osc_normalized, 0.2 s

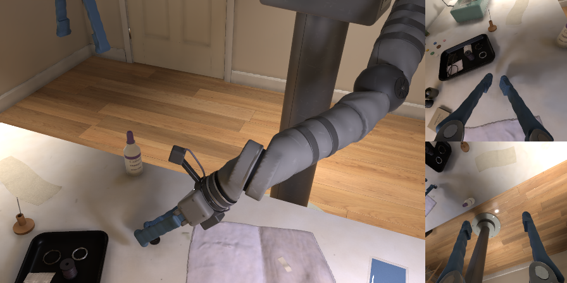R 560 -344 287, 0 0 -100, -10 -100 0, 124. L 741 -27 39, 38 -64 -67, -92 -19 -34, 19. Camera 1079 330 607, -68 -43 -59, -55 84 1

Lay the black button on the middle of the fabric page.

[0.000, 0.000, 0.000, 0.000, 0.000, 0.000, -1.00, 0.002, -0.001, -0.031, 0.000, 0.000, 0.000, 0.70]
